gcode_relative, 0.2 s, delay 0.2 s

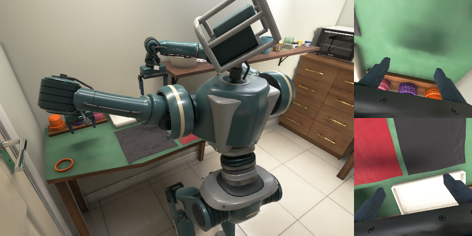R 372 187 965, 0 0 -100, -13 99 0, 110. L 374 536 824, 30 5 -95, -15 99 0, 84. Base. Camera -468 414 1374, 77 -32 -55, -37 -93 2

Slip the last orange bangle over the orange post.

T2 G91 G1 X-25.9 Y16.8 Z-4.0
